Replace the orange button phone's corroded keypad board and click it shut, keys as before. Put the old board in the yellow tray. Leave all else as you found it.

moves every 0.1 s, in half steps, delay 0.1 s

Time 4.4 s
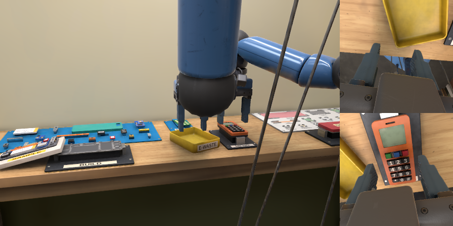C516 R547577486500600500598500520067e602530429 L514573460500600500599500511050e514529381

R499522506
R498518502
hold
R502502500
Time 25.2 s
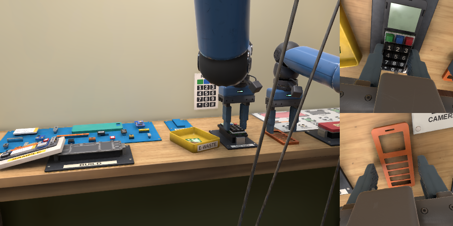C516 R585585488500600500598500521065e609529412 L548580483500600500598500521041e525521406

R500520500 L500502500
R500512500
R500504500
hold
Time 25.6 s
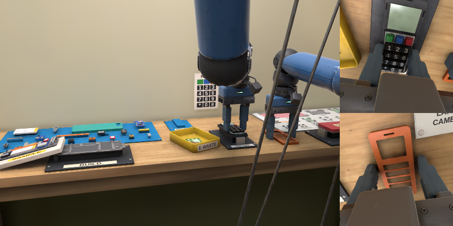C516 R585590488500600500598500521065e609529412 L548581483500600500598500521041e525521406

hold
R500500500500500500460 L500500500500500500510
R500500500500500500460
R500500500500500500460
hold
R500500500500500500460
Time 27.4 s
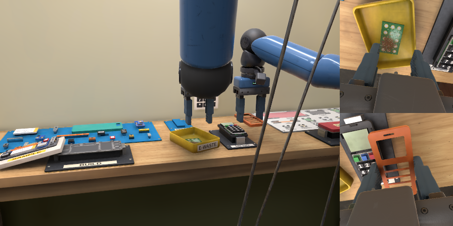C516 R558575488501600500598499521052e605530425 L518574477501600500598499521051e515526397

R457510499 L463498492
R475514501 L480498496
R492516500 L492500498
R498512500
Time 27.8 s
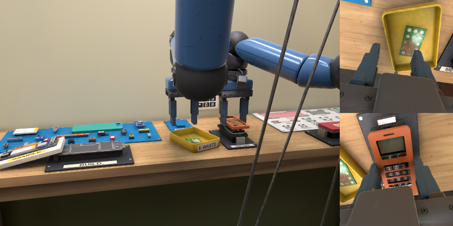C516 R547577488500600500598500520052e601530430 L509574475500600500598500521051e512526395

hold
hold
R502500500
hold
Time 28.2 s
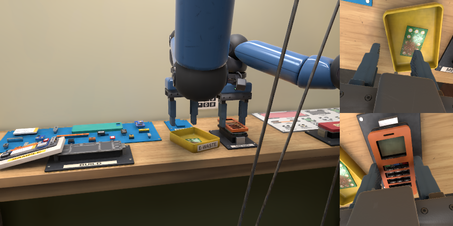C516 R547579487500600500598500521052e601530430 L509574474500600500598500521051e512526395

R500502500
R500506502
R500508502
R500506502
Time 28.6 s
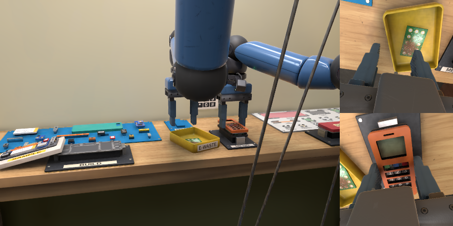C516 R547580488500600500598500521052e601530430 L509574475500600500598500521051e512526395

R500506500
R500506500
R500504498
R500502500
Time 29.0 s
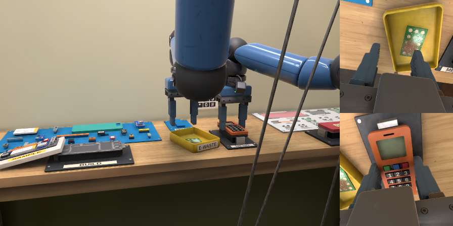C516 R547582488500600500598500521052e601530430 L509574474500600500598500521051e512526395

hold
hold
R500500500500500500510
R500500500500500500507
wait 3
R500500500
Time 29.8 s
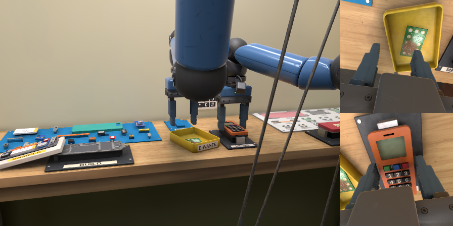C516 R547582488500600500598500520059e601530430 L509574475500600500598500521051e512526395

R500494500
R500484498
R501482496
hold
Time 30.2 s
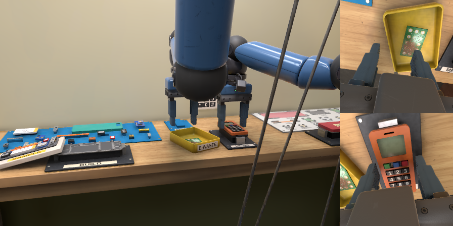C516 R547580488500600500598500521059e601530430 L509574475500600500598500521051e512526395

hold
hold
R500500500500500500482
hold
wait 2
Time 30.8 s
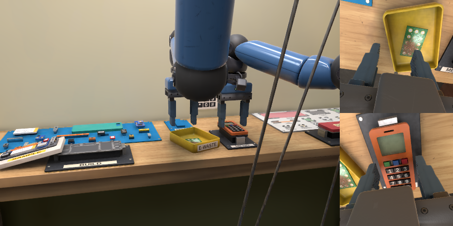C516 R547579487500600500598500521059e601530430 L509574475500600500598500521051e512526395

hold
hold
R500502500
R500506500
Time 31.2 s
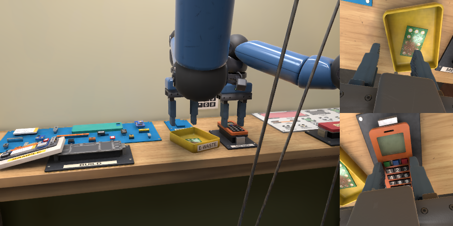C516 R547579487500600500598500521041e601530430 L509574475500600500598500521051e512526395

R500510500
R500512500
R500516500
R500522500
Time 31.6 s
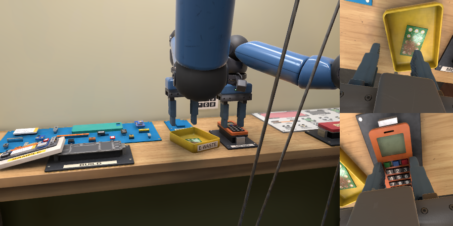C516 R547580487500600500598500521041e601530430 L509573474500600500598500521051e512526395

R500526500
R500532500
R500536500
R500540500
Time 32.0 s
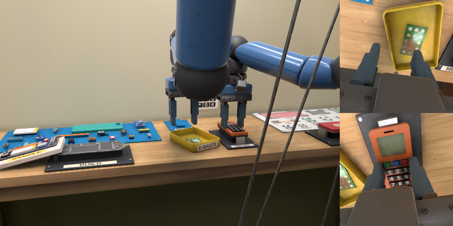C516 R547580487500600501598500520041e601530430 L509573474500600501598500521051e512526395

R500544500
R497504505
R499502504
hold
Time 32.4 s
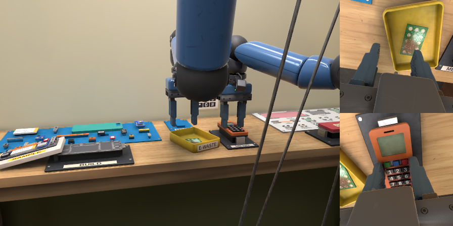C516 R547580488500600500598500521041e601530430 L509574474500600500598500521051e512526395

L500498500
R500504498
hold
hold
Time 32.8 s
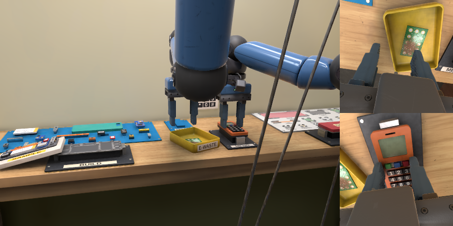C516 R547580488500600500598500521041e601530430 L509574474500600500598500521051e512526395

R503498497
R503494497
R500492498
hold
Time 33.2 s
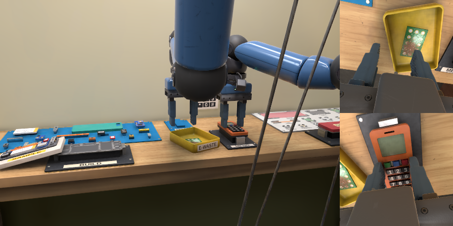C516 R547579488500600500598500521041e601530430 L509574475500600500598500521051e512526395

hold
hold
R500500500500500500520
hold
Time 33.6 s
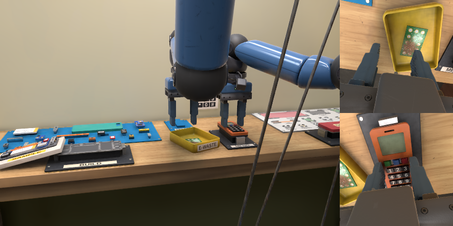C516 R547579487500600500598500521041e601530430 L509574475500600500598500521051e512526395

hold
hold
hold
hold
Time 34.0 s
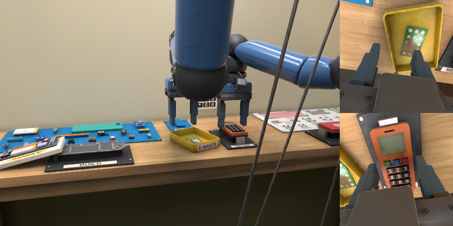C516 R547579487500600500598500521061e601530430 L509574475500600500598500521051e512526395

hold
R500508500
R500514500
R500510500
hold
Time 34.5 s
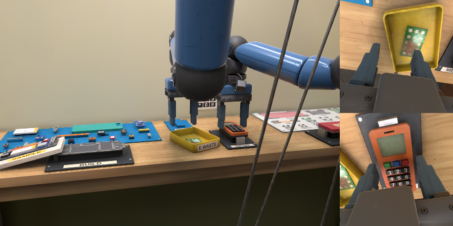C516 R547581487500600500598500521061e601530430 L509574475500600500598500521051e512526395

R500500500498500500500
hold
hold
R500500500500500500460
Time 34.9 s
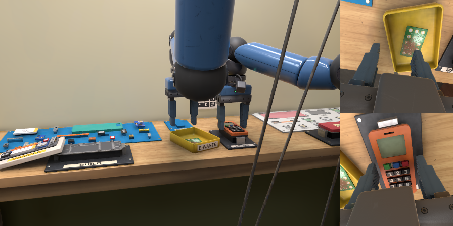C516 R547581487500600499598500521061e601530430 L509574475500600500598500521051e512526395

R500498500500500500460
R500498500502500500460
hold
R500500498500500500460
R500500498500500500490
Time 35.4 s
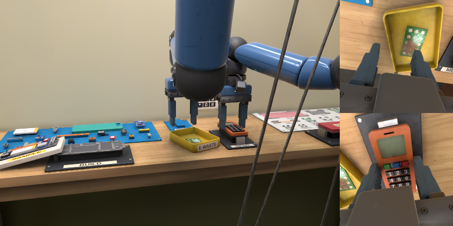C516 R547581488500600500598500521053e601530430 L509574475500600500598500521051e512526395

R500500498500500500490
R500498500500500500490
R500496500
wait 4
R500500500
hold
hold
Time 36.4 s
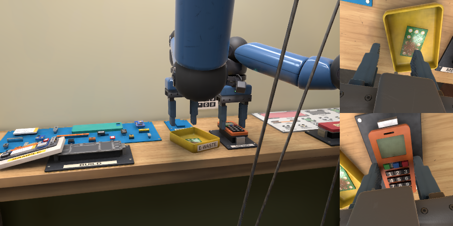C516 R547581488500600500598500521052e601530430 L509574475500600500598500521051e512526395

hold
R500500500500500500540
R500500500500500500540
R500500500500500500540
R500500498500500500535
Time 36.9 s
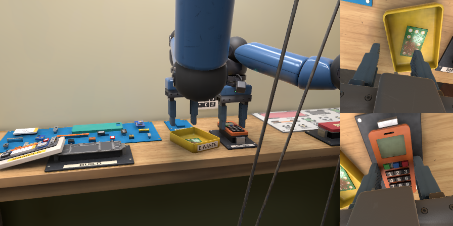C516 R547581488500600500598500521059e601530430 L509574475500600500598500521051e512526395

hold
R500498500
R500494500
R500482500
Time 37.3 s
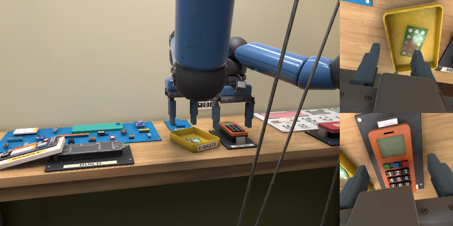C516 R547581488500600500598500521094e601530430 L509574475500600500598500521051e512526395

R500468498
R500450498
R501442494
R503450486
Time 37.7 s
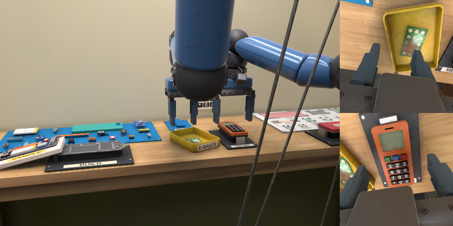C516 R547574487500600500598500521094e601530430 L509574475500600500598500521051e512526395

R504466480
R506484481
R503496484
R502500492
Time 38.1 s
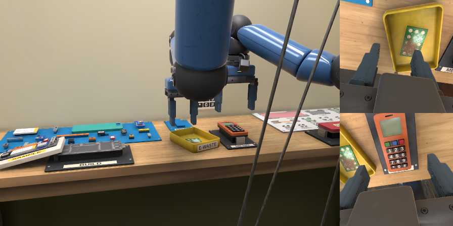C516 R548566484500600500598500520094e602530429 L509574475500600500598500521051e512526395

hold
hold
hold
hold
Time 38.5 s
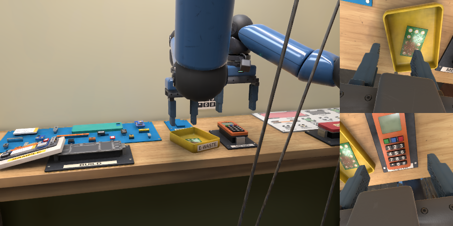C516 R548566483500600500598500521094e602530429 L509574475500600500598500521051e512526395

hold
hold
hold
hold
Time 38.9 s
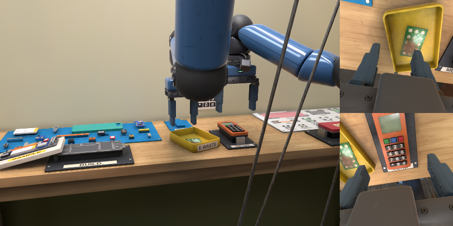C516 R548566483500600500598500521094e602530429 L509574475500600500598500521051e512526395

hold
hold
hold
hold
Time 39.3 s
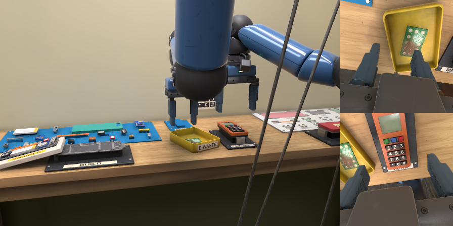C516 R548566483500600500598500521094e602530429 L509574475500600500598500521051e512526395

done
